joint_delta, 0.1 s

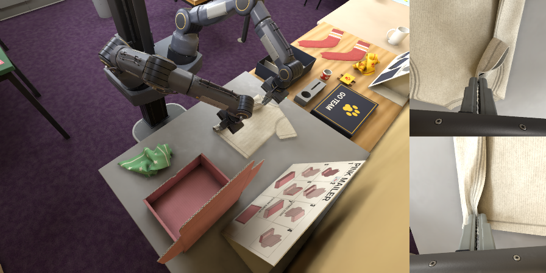R joints -7 73 23 56 -32 85 -54, 523 -13 36, -37 0 -93, 93 0 -37, 2. L joints 1 58 -1 59 -20 78 -82, 573 226 69, -24 0 -97, -97 0 24, 2. Torso joints 505. Base. Camera 878 -477 832, -39 39 -83, 69 73 2

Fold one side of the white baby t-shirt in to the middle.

R498530500447508542482502 L506555501419503541486498 B500500500
